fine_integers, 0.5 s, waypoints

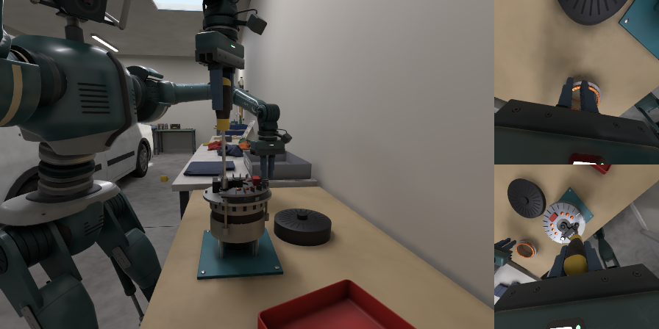R 420 -39 352, -1 3 -100, -19 -98 -3, 29. L 464 285 131, 0 0 -100, -78 -63 0, 15. Base. Camera 588 -521 327, -23 95 -19, 97 24 0
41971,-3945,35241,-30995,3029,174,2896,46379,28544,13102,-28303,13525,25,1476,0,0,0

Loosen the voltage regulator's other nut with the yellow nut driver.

41979,-3694,35231,-28066,-13810,168,0,46401,28538,13089,-28302,13526,24,1476,2,0,1
